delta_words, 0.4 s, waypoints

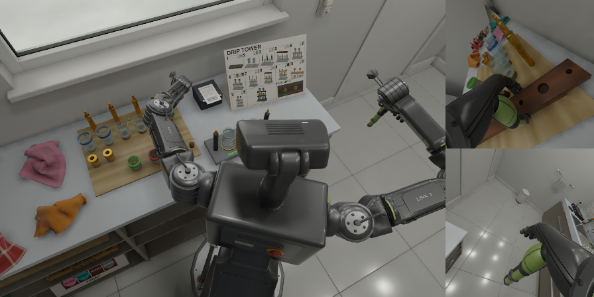R 603 806 628, -1 100 0, 93 1 37, 96, tips 15 -12 123, 21 106 124, 4 106 125, -13 107 122, -28 104 102. L -248 1105 851, 0 100 0, 91 0 40, 51, tips 15 -13 124, 23 -79 125, 6 -79 125, -9 -40 59, -21 -40 53. Base. Camera 1941, 2 85 52, 100 -3 0

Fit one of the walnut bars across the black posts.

R right 0 L right 1 up 4 close 14t502478496i499511499m499512498r499498498l500499499 B500500500
